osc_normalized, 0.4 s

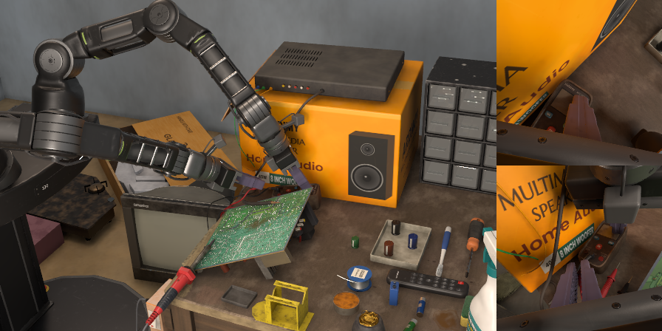R 595 234 782, 51 66 -56, 82 -57 8, 9. L 722 259 776, 41 22 -88, 55 -83 5, 0. Camera 1281 -1201 1785, -38 77 -51, 91 41 -6

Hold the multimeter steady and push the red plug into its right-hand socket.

[0.052, -0.007, 0.012, 0.000, -0.047, 0.336, 1.00, 0.000, 0.000, 0.000, 0.000, 0.000, 0.000, 1.00]
